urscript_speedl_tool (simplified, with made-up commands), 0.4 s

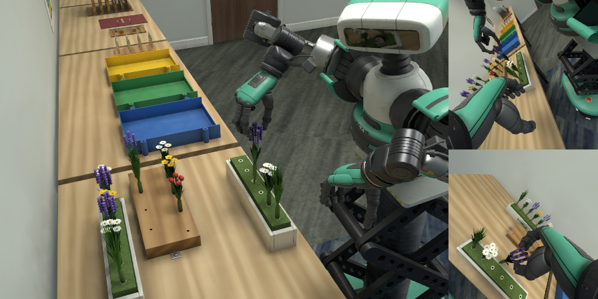R 48 532 946, -2 100 0, -85 -1 -53, 35, tips 15 21 124, 24 71 125, 7 71 125, -10 43 56, -22 42 51. L 225 577 678, -1 100 0, 46 1 -89, 68, tips 15 -5 124, 21 -88 125, 4 -88 126, -13 -89 121, -27 -88 109. Base. Camera 807, -3 53 85, 100 5 0

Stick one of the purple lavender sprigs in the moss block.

right: speedl(in_tool([0.008, -0.027, 0.047, 0.00, 0.00, 0.00]), a=5)
right: rq_move(200)
right: set_thumb([0.000, 0.000, 0.000])
right: set_index([0.000, 0.000, 0.000])
right: set_middle([0.000, 0.000, 0.000])
right: set_ring([0.000, 0.000, 0.000])
right: set_little([0.000, 0.000, 0.000])
left: speedl(in_tool([0.000, 0.000, 0.000, 0.00, 0.00, 0.00]), a=5)
left: rq_move(73)
left: set_thumb([0.000, 0.000, 0.000])
left: set_index([0.000, 0.000, 0.000])
left: set_middle([0.000, 0.000, 0.000])
left: set_ring([0.000, 0.000, 0.000])
left: set_little([0.000, 0.000, 0.000])
set_base([0.000, 0.000, 0.000])
